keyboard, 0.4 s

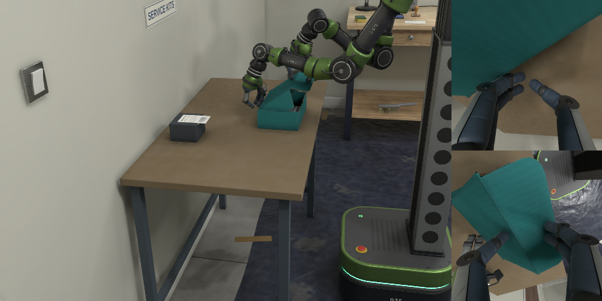R 280 615 1986, -1 99 -14, 85 -6 -53, 58, tips 0 -38 146, 12 37 147, -12 37 147. L 91 731 2004, 9 94 33, -83 26 -50, 7, tips 0 13 146, 12 -11 147, -12 -11 147. Base. Camera 1596, -2 43 90, 100 4 0

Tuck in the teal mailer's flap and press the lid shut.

R> a5 f9 w1 i3 j9 L> a2 s1 index 0 -1 0
